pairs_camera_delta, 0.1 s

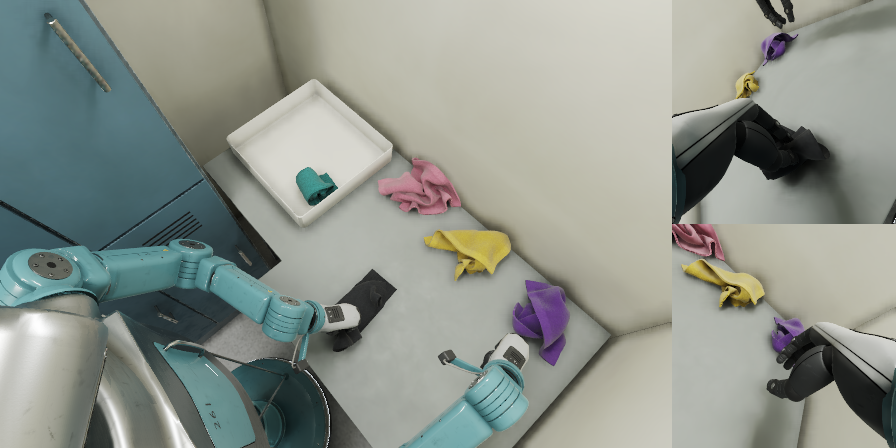R 323 270 774, 7 43 90, 77 -60 23, 29, tips 15 25 124, 21 69 125, 4 69 125. L 18 240 879, 5 45 89, -94 31 -10, 7, tips 13 -31 125, 21 -52 126, 3 -55 125. Base. Camera 1744, -7 -43 -90

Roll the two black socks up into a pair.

R: position x=+0 y=+0 z=+0 grip=+1 thumb thumb_x=+0 thumb_y=+0 thumb_z=+0 index index_x=+0 index_y=+0 index_z=+0 middle middle_x=+0 middle_y=+0 middle_z=+0 | L: position x=+3 y=-5 z=-3 rotation rx=-1.6 ry=-5.1 rz=-0.2 grip=-7 thumb thumb_x=+6 thumb_y=-34 thumb_z=-14 index index_x=-2 index_y=+21 index_z=-10 middle middle_x=+1 middle_y=+10 middle_z=-5 | base forward=+0 left=+0 turn_left=+0.0
